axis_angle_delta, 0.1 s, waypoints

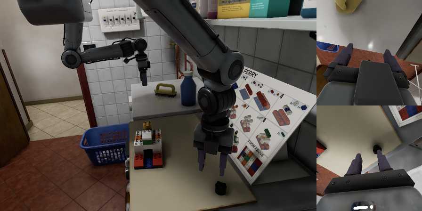R 402 -467 83, -1 1 -100, 83 -55 -1, 45. L 294 260 137, 0 0 -100, 0 -100 0, 94. Base. Camera 205 -878 474, 13 91 -40, 98 -17 -7

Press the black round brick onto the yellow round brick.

right position: 1.5 -1.7 -2.2; rotation: 0.00 0.00 -1.00 3.5
left position: 0.0 0.0 0.0
base: 0.0 0.0 0.0
